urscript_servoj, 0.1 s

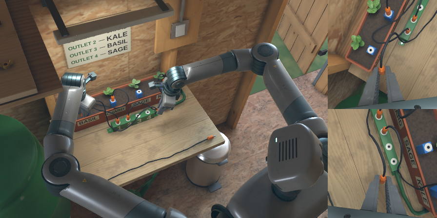R joints 95 24 -103 95 82 -70 18, 679 -57 119, 22 9 -97, 80 -58 13, 14. L joints 94 35 -92 71 91 -77 -27, 793 254 191, 22 -11 -97, -88 -45 -15, 14. Torso joints 735. Base. Camera -40 521 1314, 47 -39 -79, -57 -82 7
servoj([1.6535, 0.4105, -1.7926, 1.6525, 1.4381, -1.2220, 0.3201]) # right
rq_move(226) # right
servoj([1.6443, 0.6079, -1.6085, 1.2467, 1.5811, -1.3401, -0.4712]) # left
rq_move(226) # left
set_torso([0.735])
set_base([0.000, 0.000, 0.0000])

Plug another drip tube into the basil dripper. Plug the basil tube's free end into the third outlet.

servoj([1.5836, 0.4354, -1.7456, 1.6482, 1.3090, -1.0522, 0.4328]) # right
rq_move(254) # right
servoj([1.5768, 0.6168, -1.5161, 1.1698, 1.6376, -1.2023, -0.4677]) # left
rq_move(254) # left
set_base([0.000, 0.000, 0.0004])
